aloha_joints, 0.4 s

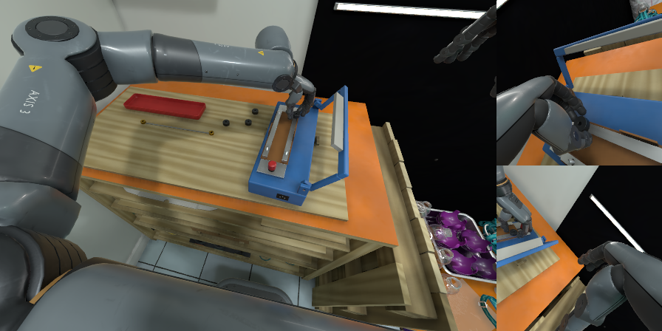R joints 47 92 -10 118 96 -84 28, 522 -303 320, 0 0 -100, 97 26 0, 96, tips 17 -13 122, 29 106 123, 6 107 125, -18 107 121. L joints 94 47 -88 96 85 -44 26, 629 -39 111, 0 1 -100, -67 75 1, 27, tips 17 -25 124, 26 -69 125, 6 -69 125, -13 -40 66. Torso joints 595. Base. Camera 123 15 481, 59 12 -80, 19 -98 0
[1.644, 0.820, -1.527, 1.681, 1.489, -0.772, 0.451, 0.28, 0.017, -0.025, 0.124, 0.026, -0.069, 0.125, 0.006, -0.069, 0.125, -0.013, -0.040, 0.066, 0.818, 1.613, -0.175, 2.051, 1.672, -1.468, 0.484, 1.00, 0.017, -0.013, 0.122, 0.029, 0.106, 0.123, 0.006, 0.107, 0.125, -0.018, 0.107, 0.121, 0.595, 0.000, 0.000, 0.000]

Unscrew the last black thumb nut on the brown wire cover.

[1.444, 0.632, -1.131, 1.301, 1.895, -1.148, -0.653, 0.28, 0.016, -0.025, 0.124, 0.026, -0.069, 0.125, 0.006, -0.069, 0.125, -0.013, -0.040, 0.066, 0.805, 1.618, -0.169, 2.054, 1.674, -1.460, 0.482, 1.00, 0.017, -0.013, 0.122, 0.029, 0.106, 0.124, 0.006, 0.107, 0.125, -0.018, 0.107, 0.121, 0.596, 0.000, 0.000, 0.000]
